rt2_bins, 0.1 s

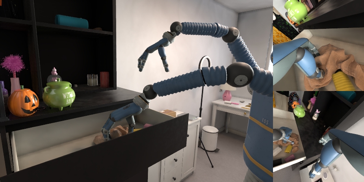R 820 -170 1445, 0 0 -100, 100 0 0, 154, tips 26 -17 196, 37 167 199, 7 168 200, -22 168 194. L 1006 155 1075, 10 4 -99, -93 -34 -11, 82, tips 26 -19 198, 37 -126 199, 7 -129 200, -22 -135 194. Camera 827 985 1510, 10 -98 -19, -99 -10 2

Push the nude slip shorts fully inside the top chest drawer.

0 128 128 128 128 128 128 0 128 128 128 128 128 128 128 128 128 128 128 128 128 128 128 128 128 128 132 128 127 128 128 129 128 128 129 128 128 129 128
